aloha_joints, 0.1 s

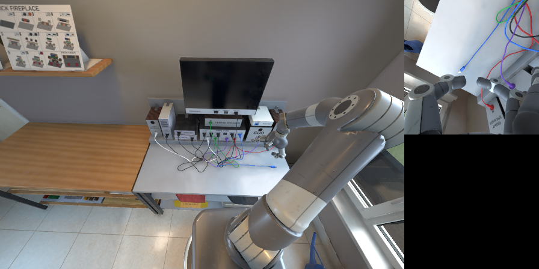R joints 56 35 28 107 -40 49 -52, 508 -309 201, 3 -7 -100, 88 47 -1, 20, tips 0 -23 158, 30 124 157, 0 20 160, -30 124 158. Torso joints 812. Base. Camera 19 153 920, 68 -3 -74, -4 -100 0
[0.971, 0.611, 0.487, 1.860, -0.704, 0.847, -0.915, 0.13, 0.000, -0.023, 0.158, 0.030, 0.124, 0.157, 0.000, 0.020, 0.160, -0.030, 0.124, 0.158, 0.812, 0.000, 0.000, 0.000]

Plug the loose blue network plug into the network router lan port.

[0.953, 0.698, 0.404, 1.821, -0.705, 0.780, -0.647, 0.13, 0.000, -0.023, 0.158, 0.030, 0.125, 0.156, 0.000, 0.021, 0.160, -0.030, 0.126, 0.156, 0.812, 0.000, 0.000, 0.000]
